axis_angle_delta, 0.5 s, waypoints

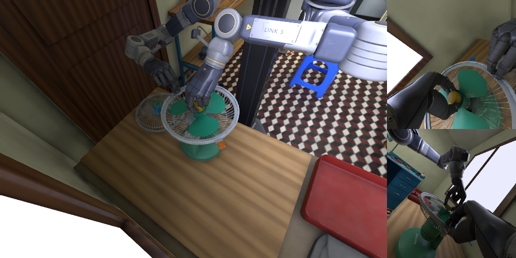R 431 -132 229, 17 63 -76, 19 74 65, 0, tips 14 41 123, 23 54 125, 6 55 124, -10 42 58, -22 41 53. L 464 0 249, 0 0 -100, -98 20 0, 23, tips 15 -28 124, 24 -66 125, 6 -66 124, -9 -40 59, -21 -40 53. Base. Camera 788 240 686, -44 -38 -82, -56 82 -8

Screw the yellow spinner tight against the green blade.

right position: 0.0 0.1 -0.4; rotation: -0.71 0.62 0.35 0.3; thumb: 0.2 1.2 -0.5; index: -0.2 -1.2 -0.5; middle: -0.1 -0.9 -0.4; ring: 0.0 0.0 0.0; little: 0.0 0.0 0.0
left position: 0.0 0.0 0.0; rotation: 0.00 0.00 -1.00 51.7; gripper: 0.9; thumb: 0.3 -2.7 -1.0; index: -0.2 1.4 -0.5; middle: 0.0 1.2 -0.5; ring: -0.1 -0.2 -0.3; little: 0.0 -0.2 -0.3
